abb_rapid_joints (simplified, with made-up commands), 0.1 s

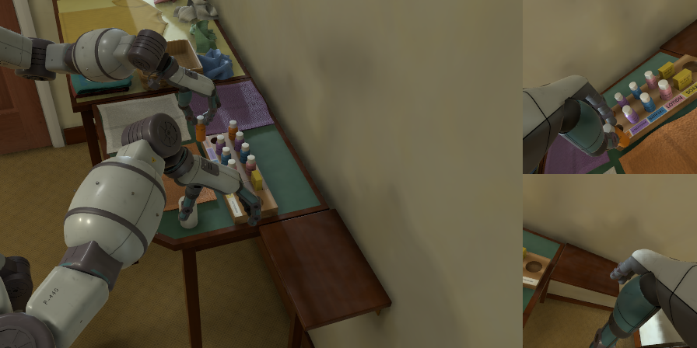R joints 69 69 -51 132 43 -87 72, 599 -309 233, 0 0 -100, 96 -28 0, 119, tips 21 -14 152, 30 130 154, 6 130 155. L joints 51 38 -37 119 26 -84 40, 679 153 129, 3 -1 -100, -99 11 -3, 13, tips 21 -40 153, 30 -73 155, 6 -74 154. Torso joints 490. Base. Camera 379 -1128 1134, 26 68 -68, 94 -33 3
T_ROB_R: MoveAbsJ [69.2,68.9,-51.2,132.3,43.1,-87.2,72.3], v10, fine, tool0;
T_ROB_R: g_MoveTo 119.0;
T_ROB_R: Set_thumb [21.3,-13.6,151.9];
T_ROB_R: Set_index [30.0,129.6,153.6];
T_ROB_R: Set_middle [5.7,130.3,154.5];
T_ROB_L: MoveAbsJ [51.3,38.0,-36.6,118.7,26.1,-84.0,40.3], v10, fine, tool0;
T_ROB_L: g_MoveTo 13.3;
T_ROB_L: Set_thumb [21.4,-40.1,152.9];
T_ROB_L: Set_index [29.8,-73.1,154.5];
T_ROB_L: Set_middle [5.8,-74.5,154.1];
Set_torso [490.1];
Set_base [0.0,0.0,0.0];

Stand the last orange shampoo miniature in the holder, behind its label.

T_ROB_L: MoveAbsJ [53.2,36.8,-36.6,114.8,26.5,-82.5,38.4], v200, fine, tool0;
T_ROB_L: g_MoveTo 0.0;
T_ROB_L: Set_thumb [22.5,-45.5,151.9];
T_ROB_L: Set_index [29.7,-67.7,153.3];
T_ROB_L: Set_middle [5.8,-73.9,154.0];
